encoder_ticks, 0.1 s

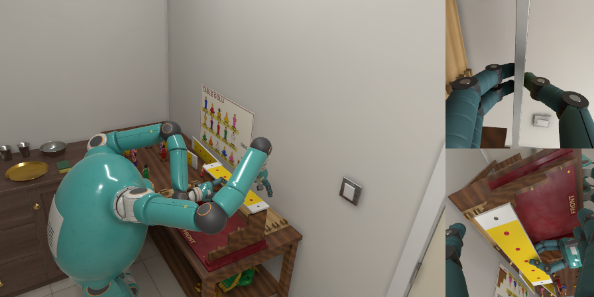R joints 104 96 -58 94 117 -104 -128, 438 -371 1164, 9 20 -98, -94 35 -1, 126, tips 0 -75 145, 12 75 146, -12 74 146. L joints 136 1 -108 100 -141 104 136, 483 -156 1067, 100 0 -4, 4 0 100, 2, tips 0 10 144, 12 -10 146, -12 -10 146. Torso joints 452. Base. Camera -266 -1212 1907, 50 74 -45, 84 -53 5
3229,3138,1390,3121,3381,868,586,126,0,-75,145,12,75,146,-12,74,146,3594,2063,820,3182,443,3232,3601,2,0,10,144,12,-10,146,-12,-10,146,452,0,0,2048

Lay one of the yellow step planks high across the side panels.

3229,3138,1390,3121,3381,868,586,126,0,-76,145,12,74,146,-12,74,147,3598,2061,815,3180,447,3227,3607,0,0,-16,128,12,13,134,-12,14,132,452,0,0,2048
